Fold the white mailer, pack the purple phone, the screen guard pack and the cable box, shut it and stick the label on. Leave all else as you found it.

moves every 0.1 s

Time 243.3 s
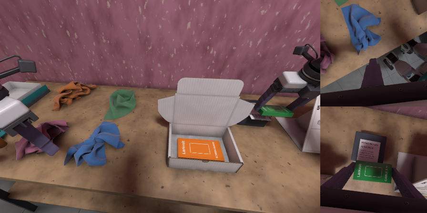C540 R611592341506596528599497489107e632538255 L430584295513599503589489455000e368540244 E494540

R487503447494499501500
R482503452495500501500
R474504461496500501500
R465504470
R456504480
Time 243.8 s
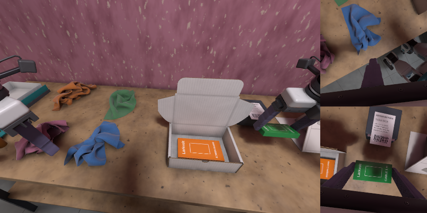C540 R597593320506597523599497489107e636540243 L429584295513599503589490455000e368540244 E494540

R450504487500500501500
R447505492502500500500
R445504495503500500500e488490532
R444502498505500501500
R445501500507499501500
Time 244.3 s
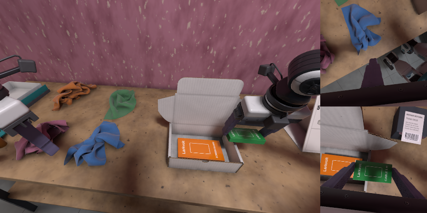C540 R567595317506595529599497488107e630536259 L430584295513599503589490455000e368540244 E494540

R445501502507499500500
R445501503508500500500
R444500504509500500500
R448500503509499501500
R468500501505499501500e473496523
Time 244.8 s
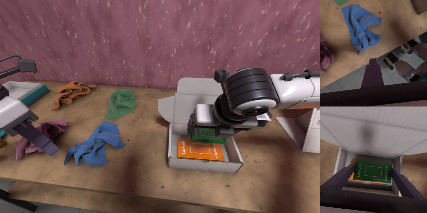C540 R539595319507590543599498489107e611533284 L430584295513599503589490455000e368540244 E494540

Re491496506
hold
R501500500
R500502500
R500515500
